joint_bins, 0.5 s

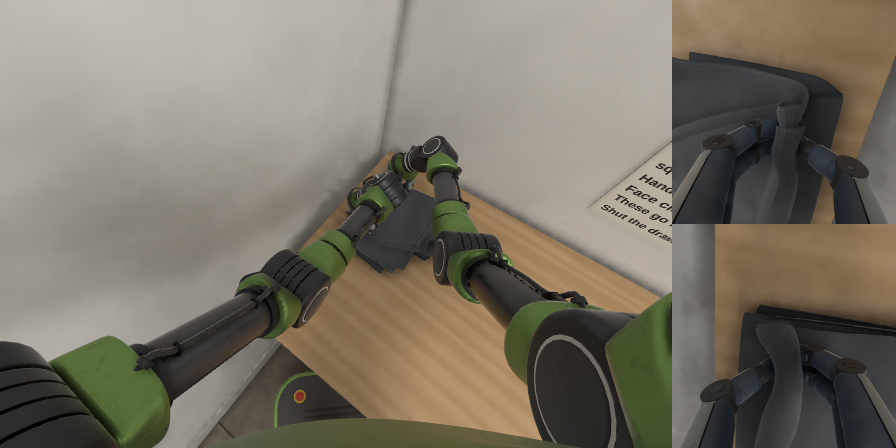R joints 10 33 49 45 -66 94, 706 -251 860, 13 4 -99, -48 -87 -10, 5, tips 0 -9 142, 12 13 145, -12 13 146. L joints -41 38 42 -37 -80 -85, 572 -128 860, -3 -7 -100, 67 74 -7, 6, tips 0 10 142, 12 -12 145, -12 -13 145. Torso joints 716. Base. Head -5 60. Camera 101 -8 1705, 50 -4 -87, -9 -100 0

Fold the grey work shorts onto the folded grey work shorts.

124 138 108 131 137 123 0 128 128 128 128 128 128 128 128 128 133 133 117 127 135 127 0 128 128 128 128 128 128 128 128 128 128 128 128 128 128 128
